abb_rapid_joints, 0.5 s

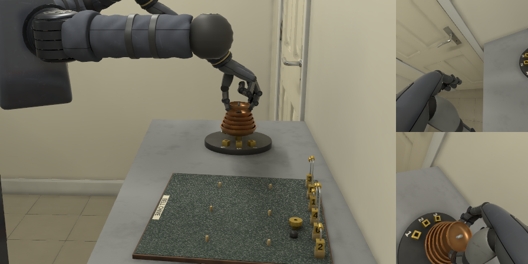R joints 93 45 -98 112 52 -77 84, 562 -173 115, 0 0 -100, 98 -19 0, 47, tips 15 16 124, 24 79 125, 6 77 125, -10 43 56, -22 42 51. L joints 94 39 -73 122 66 -99 78, 484 105 247, 0 0 -100, -100 0 0, 96, tips 15 12 123, 21 -106 124, 4 -106 125, -13 -107 122, -28 -104 102. Torso joints 695. Base. Camera -248 -1460 491, 45 85 -29, 88 -47 0
T_ROB_R: MoveAbsJ [93.1,44.9,-98.5,112.3,52.3,-77.5,84.5], vmax, fine, tool0;
T_ROB_R: g_MoveTo 47.2;
T_ROB_R: Set_thumb [15.5,15.7,124.4];
T_ROB_R: Set_index [23.5,78.5,125.0];
T_ROB_R: Set_middle [6.4,77.4,125.5];
T_ROB_R: Set_ring [-10.1,43.3,55.8];
T_ROB_R: Set_little [-21.8,41.6,50.6];
T_ROB_L: MoveAbsJ [94.3,38.8,-73.4,122.3,66.1,-98.8,78.0], vmax, fine, tool0;
T_ROB_L: g_MoveTo 96.0;
T_ROB_L: Set_thumb [15.1,12.0,123.1];
T_ROB_L: Set_index [21.1,-105.7,124.2];
T_ROB_L: Set_middle [4.0,-106.2,125.3];
T_ROB_L: Set_ring [-12.5,-106.9,121.6];
T_ROB_L: Set_little [-28.1,-104.4,102.2];
Set_torso [695.3];
Set_base [0.0,0.0,0.0];

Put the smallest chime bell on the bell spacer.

T_ROB_R: MoveAbsJ [92.5,44.8,-98.6,112.2,51.7,-77.2,84.7], vmax, fine, tool0;
T_ROB_R: g_MoveTo 32.5;
T_ROB_R: Set_thumb [16.0,23.2,123.4];
T_ROB_R: Set_index [22.8,73.8,125.1];
T_ROB_R: Set_middle [6.4,72.5,124.5];
T_ROB_R: Set_ring [-10.2,43.5,55.6];
T_ROB_R: Set_little [-21.4,41.7,50.6];
T_ROB_L: MoveAbsJ [94.2,38.8,-73.5,122.2,66.1,-98.8,77.9], vmax, fine, tool0;
